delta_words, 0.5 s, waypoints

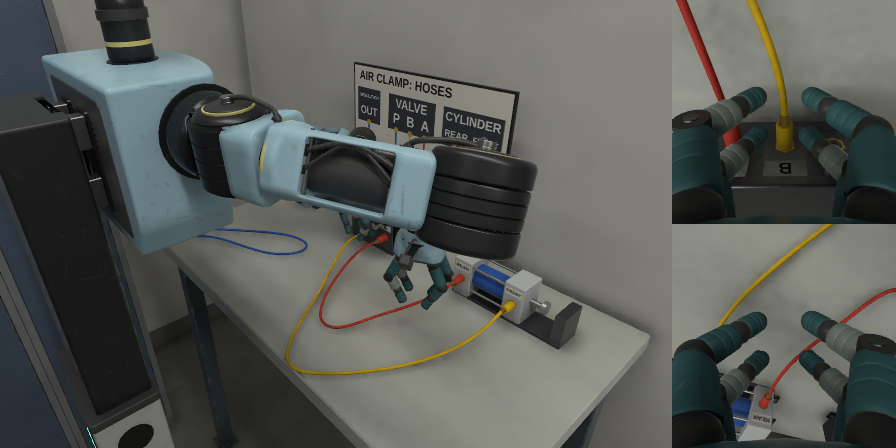R 127 514 670, 0 100 0, -90 0 43, 25, tips 18 -20 131, 19 21 131, -19 21 131, -19 -21 131. L 41 585 1022, -2 100 -1, -62 0 79, 26, tips 19 21 131, 19 -21 131, -19 -21 131, -19 21 131. Base. Camera 645, -1 48 87, 100 3 0

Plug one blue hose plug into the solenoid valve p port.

R right 0 open 1t500499500i500500500m500500500r500500501 L left 107 up 45 away 24 ccw 32t500500501i500500500m500500500r500501500 B500500500
